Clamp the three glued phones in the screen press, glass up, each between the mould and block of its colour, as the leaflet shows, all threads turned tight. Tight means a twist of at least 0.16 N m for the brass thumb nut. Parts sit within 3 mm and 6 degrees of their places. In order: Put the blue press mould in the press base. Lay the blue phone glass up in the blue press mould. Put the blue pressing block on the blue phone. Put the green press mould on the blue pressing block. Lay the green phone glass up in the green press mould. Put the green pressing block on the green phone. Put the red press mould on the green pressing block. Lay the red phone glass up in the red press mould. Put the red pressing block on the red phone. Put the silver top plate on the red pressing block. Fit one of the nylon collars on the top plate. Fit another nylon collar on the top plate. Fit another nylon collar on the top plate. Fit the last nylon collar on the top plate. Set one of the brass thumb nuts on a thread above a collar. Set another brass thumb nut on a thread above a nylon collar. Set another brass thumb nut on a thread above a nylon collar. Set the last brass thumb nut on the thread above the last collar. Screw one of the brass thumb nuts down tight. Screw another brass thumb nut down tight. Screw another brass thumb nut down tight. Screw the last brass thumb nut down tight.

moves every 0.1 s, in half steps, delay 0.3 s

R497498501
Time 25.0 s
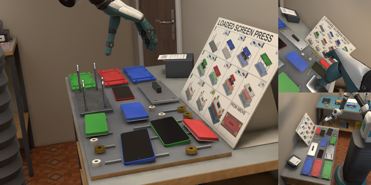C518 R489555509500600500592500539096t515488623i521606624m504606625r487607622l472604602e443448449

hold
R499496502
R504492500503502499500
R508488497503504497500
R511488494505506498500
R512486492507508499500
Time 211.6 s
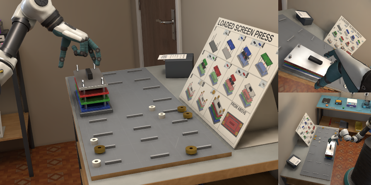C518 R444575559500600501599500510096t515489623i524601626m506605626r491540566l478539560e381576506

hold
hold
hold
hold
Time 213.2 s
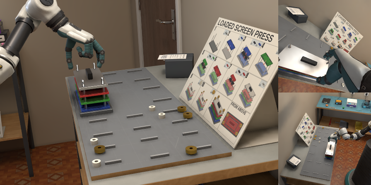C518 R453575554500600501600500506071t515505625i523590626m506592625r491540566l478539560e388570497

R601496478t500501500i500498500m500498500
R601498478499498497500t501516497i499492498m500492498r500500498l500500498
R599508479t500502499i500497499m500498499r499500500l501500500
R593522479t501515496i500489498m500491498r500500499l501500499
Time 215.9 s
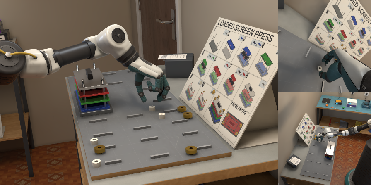C518 R501603543500600500600500507033t515523624i523570625m506571625r490540566l479539560e406558501

R497506501
hold
hold
hold
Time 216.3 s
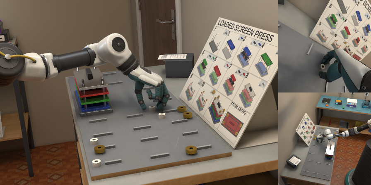C518 R501609543500600500600500507033t515523624i523570625m506571625r490540566l479539560e404559503

hold
Rt500506500i500495500m500495500
hold
Rt500506500i500495500m500495500
Rt500505500i500495500m500495500
Rt500504500i500495500m500495500
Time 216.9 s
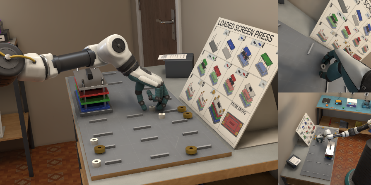C518 R501610543500600500600500507027t515526624i524568625m506568625r490540566l479539560e404559503

Rt500504500i500495500m500495500
Rm500495500
Rt500502499i500499499m500499499
Rt501507498i500497499m500498499r500500499l500500499
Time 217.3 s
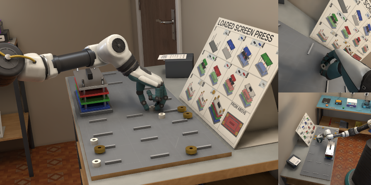C518 R501610543500600500600500507016t515532625i524562626m506562626r490540566l479539560e404559503

Rt501511497i499496499m500496498r500500497l500500497
Rt501512496i499494498l501500497
Rm499495498r500500497
Rt501511497i499493498m499494498r500500497l501501498
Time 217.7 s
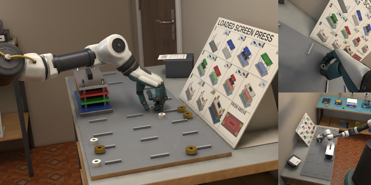C518 R501610543500600500600500507014t515532624i524561625m506561625r490540565l479539559e404559503

Rm500494497l500500498
Rr500500497l500500498
Rl500500498
Rt502512496m500495498r500501497l500501498
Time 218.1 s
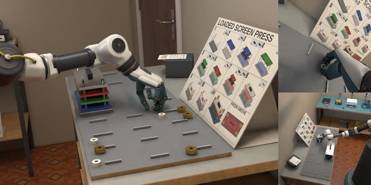C518 R501610543500600500600500507012t514533624i524560625m506560625r490540561l479540556e404559503

R497490501
R497478501l500501498
R498456499r499501498
R496432499
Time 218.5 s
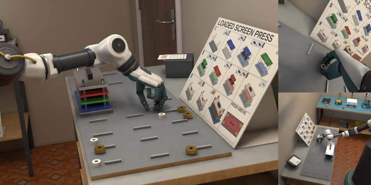C518 R501610543500600500600500507012t515533624i524560625m507560625r491541558l479540553e404559503

R496410499
R496394500
R486392509499498502500
R469398524499492502500
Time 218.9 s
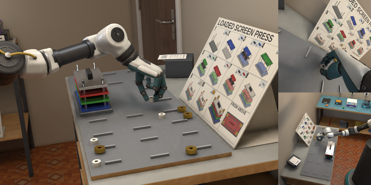C518 R501599543500600500600500507012t515533624i524560625m507560625r490542556l478541551e406558500

R445422540500488500500
R425454554500484500500
R412478564500480500500
R409490567499478502500
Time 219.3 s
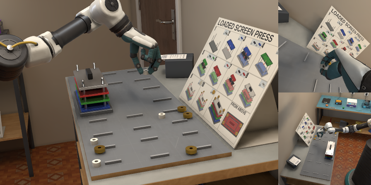C518 R497578546500600500599500510012t515533624i524560625m507560625r490542556l478541551e410553497

R409498567499478502500
R410498567500478500500
R410498567500478500500
R411498566499478502500
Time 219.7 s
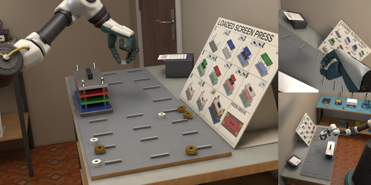C518 R479574559500600500597500524012t515533624i524560625m507560625r490542556l478541551e404559500

R409496567501478503500
R409496567502478501500
R412498564500480500500
R418498560500482500500
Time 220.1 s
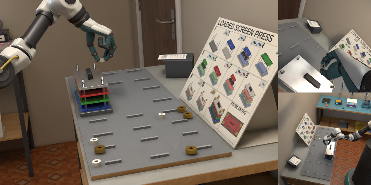C518 R460575573500600500592500540012t515533624i524560625m507560625r490542556l478541551e393567511

R432496550500484500500
R454498533500488500500
R475498518
R490498504
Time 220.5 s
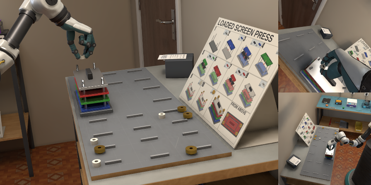C518 R442574586500600500585500552012t515533624i524560625m507560625r490542556l478541551e377572527

hold
hold
R497496501
hold
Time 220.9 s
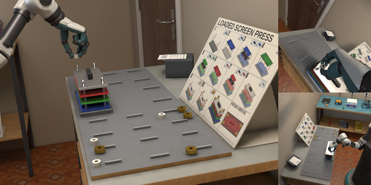C518 R438575589500600500583500555012t515533624i524560625m507560625r490542556l478541551e370573533

hold
hold
R496508499
R496520500
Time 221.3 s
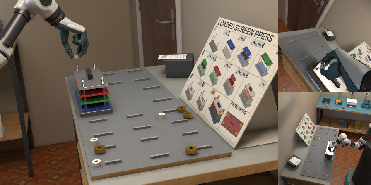C518 R438574589500600500583500555012t515533624i524560625m507560625r490542556l478541551e370572533

R496528500
R497526501
R497520501
R498514499
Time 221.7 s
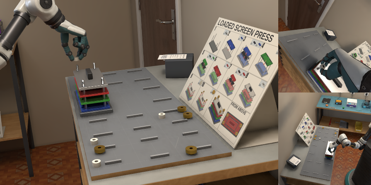C518 R438578589500600500583500555012t515533624i524560625m507560625r490542556l478541551e369573532

hold
hold
hold
hold
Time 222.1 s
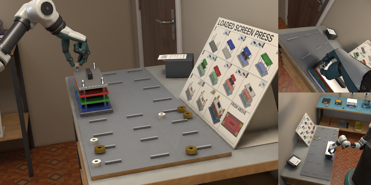C518 R438582589500600500583500555012t515533624i524560625m507560625r490542556l478541551e368574529

hold
R497504501
R497514501
R496518500
R496514499
R497508501
hold
